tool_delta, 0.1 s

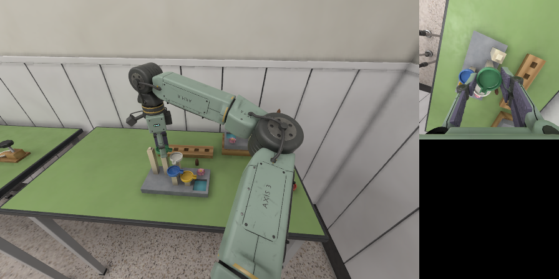R -169 375 457, 0 100 0, -30 0 95, 46. Base. Camera 530, 0 59 81, 100 0 0

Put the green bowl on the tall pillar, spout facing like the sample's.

R500500506500500500493 B500500500
